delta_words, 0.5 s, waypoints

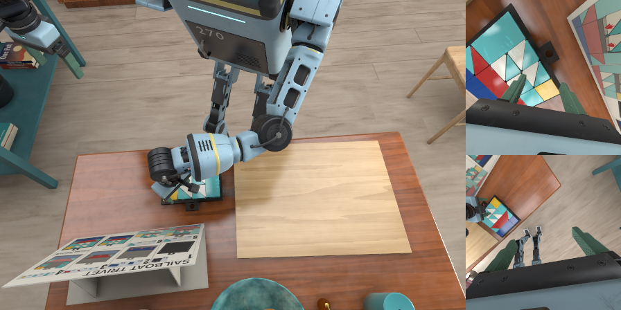R -451 510 516, 0 100 0, -91 0 41, 110. L -198 858 303, 1 100 -1, -65 0 -76, 67. Camera 918, -2 89 45, 100 2 0

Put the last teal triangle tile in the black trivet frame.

R right 0 L left 6 up 102 away 31 ccw 1 open 43
